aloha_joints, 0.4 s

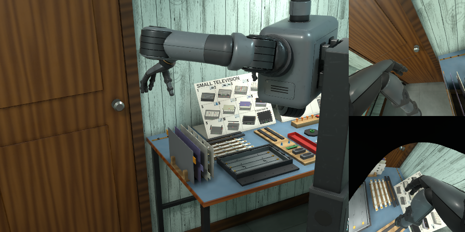R joints 6 -14 44 144 16 -115 -43, 340 -399 357, 0 0 -100, 99 14 0, 73, tips 17 2 124, 28 91 125, 6 92 125, -13 40 67. L joints 88 57 -85 100 -117 63 -109, 586 62 403, 0 0 -100, -100 0 0, 96, tips 17 13 122, 29 -106 123, 6 -107 125, -18 -107 121. Torso joints 866. Base. Camera -432 1310 968, 56 -73 -39, -81 -59 -5
[1.540, 0.991, -1.482, 1.738, -2.049, 1.105, -1.899, 1.00, 0.017, 0.013, 0.122, 0.029, -0.106, 0.123, 0.006, -0.107, 0.125, -0.018, -0.107, 0.121, 0.113, -0.244, 0.767, 2.515, 0.276, -2.000, -0.757, 0.76, 0.017, 0.002, 0.124, 0.028, 0.091, 0.125, 0.006, 0.092, 0.125, -0.013, 0.040, 0.067, 0.866, 0.000, 0.000, 0.000]

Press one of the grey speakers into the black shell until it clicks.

[1.541, 0.990, -1.482, 1.739, -2.051, 1.106, -1.896, 1.00, 0.017, 0.013, 0.122, 0.029, -0.106, 0.123, 0.006, -0.107, 0.125, -0.018, -0.107, 0.121, 0.017, -0.165, 0.727, 2.471, 0.389, -1.913, -0.839, 0.76, 0.017, 0.002, 0.124, 0.028, 0.091, 0.125, 0.006, 0.092, 0.125, -0.013, 0.040, 0.067, 0.866, 0.000, 0.000, 0.000]
